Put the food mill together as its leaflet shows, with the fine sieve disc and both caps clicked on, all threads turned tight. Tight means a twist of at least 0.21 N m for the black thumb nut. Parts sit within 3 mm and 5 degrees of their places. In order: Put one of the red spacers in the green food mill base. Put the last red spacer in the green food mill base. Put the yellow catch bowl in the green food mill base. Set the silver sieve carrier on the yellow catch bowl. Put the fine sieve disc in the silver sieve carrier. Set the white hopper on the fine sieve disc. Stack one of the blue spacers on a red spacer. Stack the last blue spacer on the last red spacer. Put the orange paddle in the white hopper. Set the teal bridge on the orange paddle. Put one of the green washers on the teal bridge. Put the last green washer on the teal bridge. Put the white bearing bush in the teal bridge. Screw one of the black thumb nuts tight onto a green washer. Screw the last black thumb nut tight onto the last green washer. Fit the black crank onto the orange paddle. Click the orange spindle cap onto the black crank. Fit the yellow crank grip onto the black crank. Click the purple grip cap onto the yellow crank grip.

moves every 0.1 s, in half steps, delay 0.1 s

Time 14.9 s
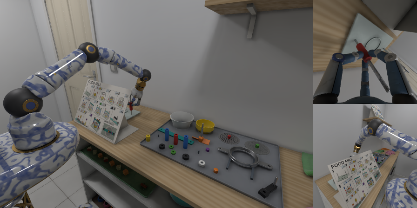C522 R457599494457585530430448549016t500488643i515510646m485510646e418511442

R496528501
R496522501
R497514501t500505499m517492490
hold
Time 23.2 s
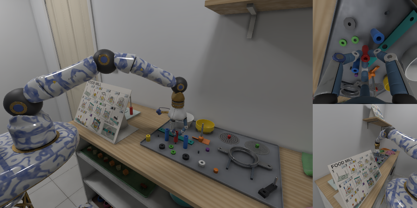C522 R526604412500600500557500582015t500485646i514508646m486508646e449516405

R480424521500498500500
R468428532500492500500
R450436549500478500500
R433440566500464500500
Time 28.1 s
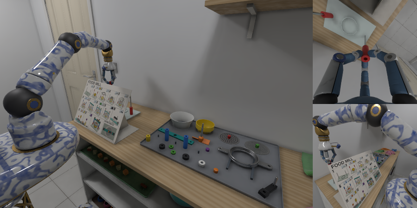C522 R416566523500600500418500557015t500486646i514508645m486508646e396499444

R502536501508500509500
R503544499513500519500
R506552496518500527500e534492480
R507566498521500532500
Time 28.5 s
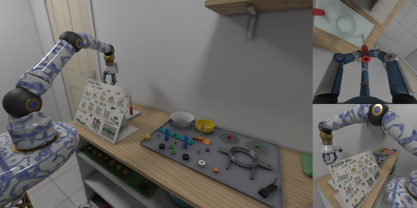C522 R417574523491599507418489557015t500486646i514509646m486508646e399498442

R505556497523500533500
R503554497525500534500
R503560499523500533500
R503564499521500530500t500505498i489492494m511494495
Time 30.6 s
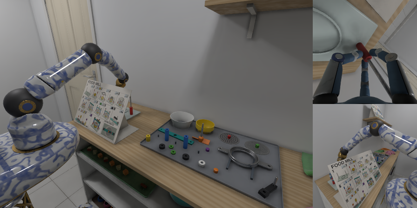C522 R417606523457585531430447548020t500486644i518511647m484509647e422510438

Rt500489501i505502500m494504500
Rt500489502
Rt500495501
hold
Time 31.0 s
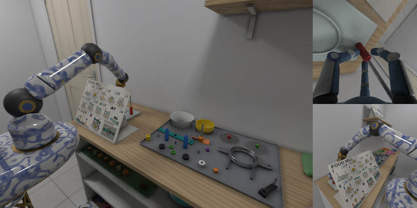C522 R417606523457585531430447548034t500475646i522513647m479512646e422510438

hold
hold
R506486496
R514470490
R525450481
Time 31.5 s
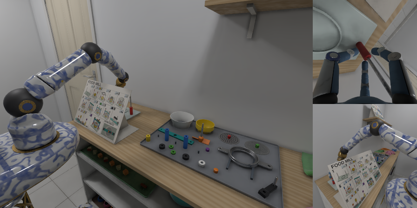C522 R418605522457585531430447548036t500474646i523513647m478513647e422509438

R534434475
R539426473
R539424473
R539424473
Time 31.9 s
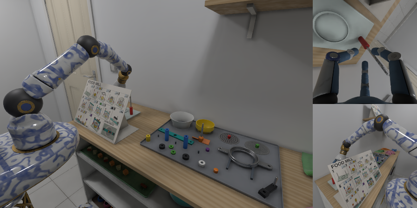C522 R426590517457585531430447548036t500474646i523513647m478513647e423502431

R539424473
R540426475
R542428476497500497500t500497500i502501499m497501500
R544436481484500478500t500491500i507504499m492504500
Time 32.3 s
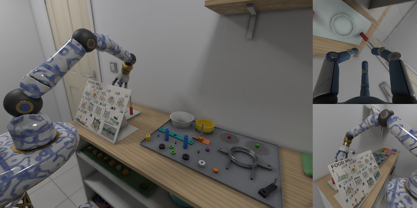C522 R434573511458585531430448548036t500474646i523513647m478513647e423496425

R547448491472500457500t500486500i512507499m488507500
R550464502467500447500t500484500i515508500m485509500
R552476509469500447500t500483500i516509500m484509500
R541488510475500460500t500483500i516509500m484509500
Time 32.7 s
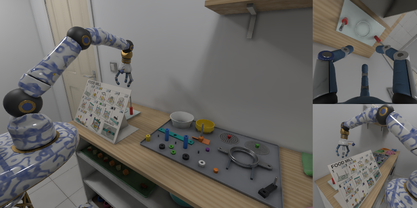C522 R446563509486598513419481556067t500458646i536520646m464521647e416494429

R525496508486500474500t500482500i516510500m484509500
R511500504492500487500t500482500i516510500m484510500
R504500501497500495500t500487500i512507500m488507500
hold
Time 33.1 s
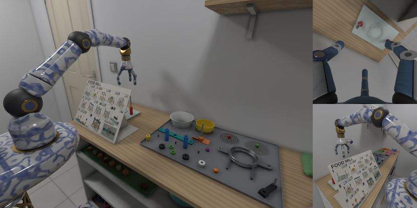C522 R451562509502600503418500557106t500438647i553531647m447530647e412498436

hold
hold
hold
B500499500
B500496500
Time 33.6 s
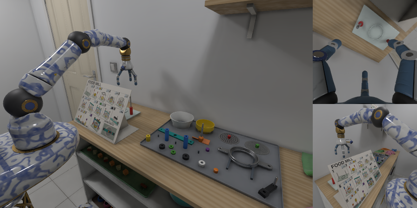C522 R451562510503600503418500557121t500431647i559534647m441534647e411498436

B500490500
B500483500
B500476500
B500470500
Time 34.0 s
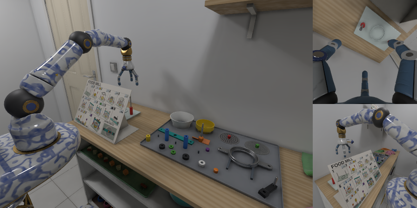C522 R454562508503600503418501557121t500431647i559534647m441534647e415498434

B500464499
B500458499
B500453499
B500449499
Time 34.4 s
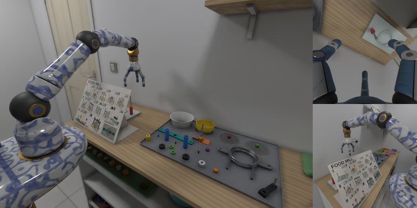C522 R468562498503600503418501557121t500431647i559534647m441534647e428498425

B500445499
B500442500
B500439499
B500439499
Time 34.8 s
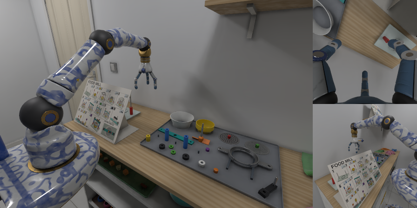C522 R488562485503600503418500557121t500431647i559534647m441534647e447498411

R500500500 B500438499
B500438499
B500439499
B500441499
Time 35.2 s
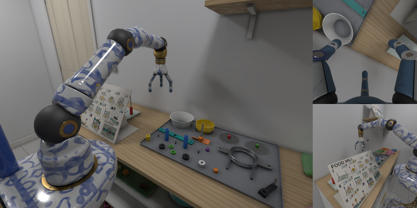C522 R510562469503600503418500557121t500431647i559534647m441534647e470498396

B500443499
B500446499
B500451499
B500455500
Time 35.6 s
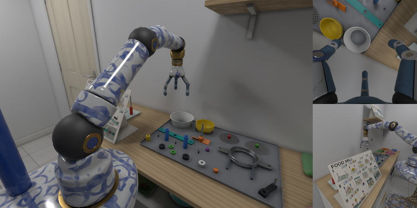C522 R529562456503600503418500557121t500431647i559534647m441534647e491498381

B500460500
B500466499
B500471499
B500478500
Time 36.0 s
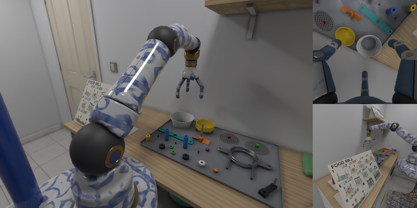C522 R547562444503600503418500558121t500431647i559534647m441534647e506498371

B500485500
B500492500
hold
hold
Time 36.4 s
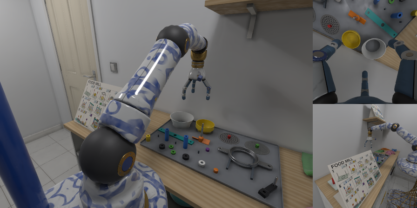C522 R552562440503600503418500558121t500431647i559534647m441534647e512498367

hold
hold
hold
hold
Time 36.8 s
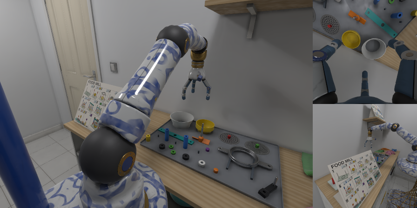C522 R553562440503600503418500558121t500431647i559534647m441534647e512498367

R508512502
R516526503500502500500
R532552506500504500500
R545574510500506500500
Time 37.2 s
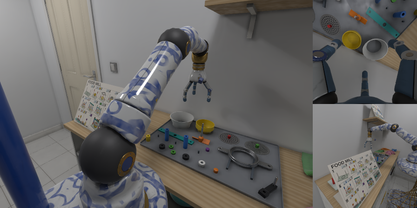C522 R555566440503600503419500558121t500431647i559534647m441534647e513500368

R555592513500506500500
R560600515500506500500
R557594512500506500500
R551582510503506499500
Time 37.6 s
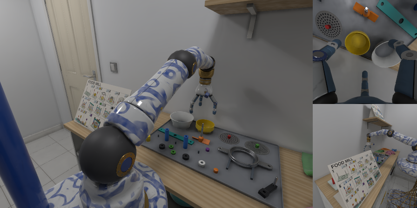C522 R567586443502600502422500562121t500431647i559534647m441534647e520515373

R535558507
R520534504501502498500
R510514503
R503504503
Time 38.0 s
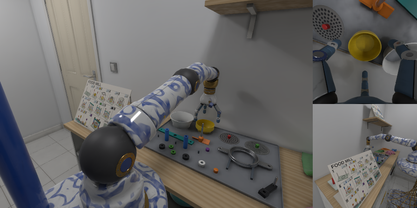C522 R574597445503600502423500564121t500431647i559534647m441534647e525529377

R502500501
hold
R500500500
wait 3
R500510500
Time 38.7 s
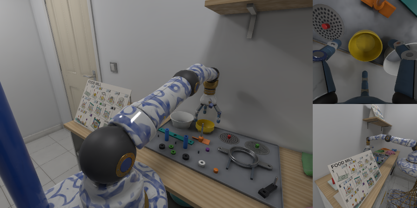C522 R574598445503600503423501564121t500431647i559534647m441534647e525531377

R500522500
R500536500
R500544500t500502500i499499500m501499500
R500540500t500506501i496497501m503498501
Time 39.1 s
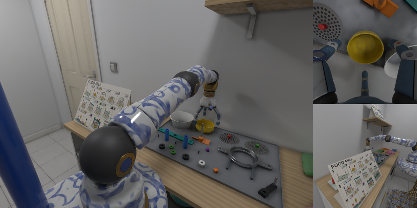C522 R574601445503600503423501564121t500431647i559534647m441534647e525532377

R500528500t500502500i499499500m501500500
R500514500t500503500i497498500m502499500
Rt500505501i493496501m506496501
Rt500509501i489494501m511493501
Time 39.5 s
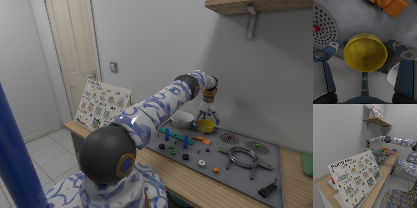C522 R574609445503600503423501564115t500435647i557533647m443533647e526535378

Rt500499499i500500499m500500499
Rt500502499i499499499m500500499
Rt500498499
Rt500505500i492495500m508496500
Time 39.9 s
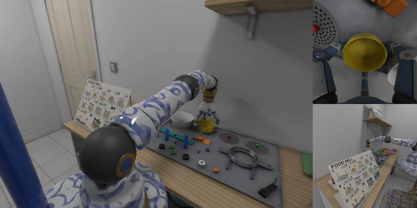C522 R574609445503600503423501564105t500439647i552530647m447530647e526535378

Rt500509500i486492499m514492499
Rt500510500
Ri488494500m511494500
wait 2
R500488500
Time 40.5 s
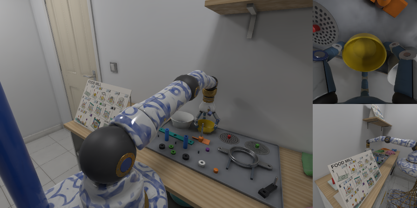C522 R574609445503600503423501564100t500441647i549528647m449529647e526535378

R498472499
R492452499
R482434498
R461426496
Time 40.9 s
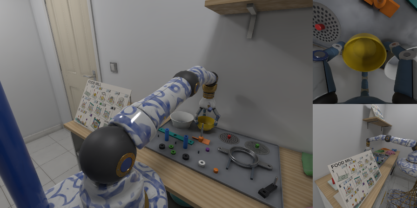C522 R573601445503600503423501564100t500441647i549528647m449529647e525531377

R444424492500502500500
R431420492499504502500
R427414493
R425414492500502500500
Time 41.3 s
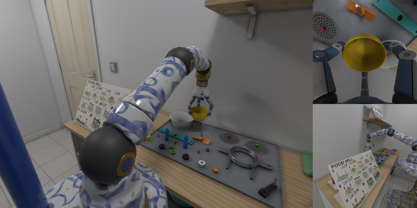C522 R560584444503600503424500565100t500441647i549528647m449529647e518512373

R423416492500502500500
R431422492
R443436494497502501500
R459454495
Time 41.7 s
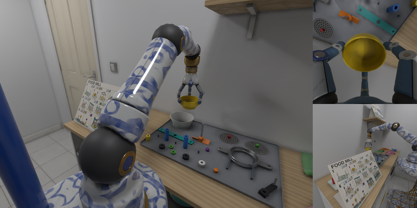C522 R545567442503600503425500566100t500441647i549528647m449529647e509497368

R476472496
R490488499
hold
hold
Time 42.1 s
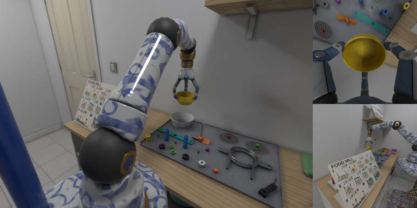C522 R540562442503600503426501567100t500441647i549528647m449529647e505493366

hold
B500502500
B500507500
B500515500
B500522500
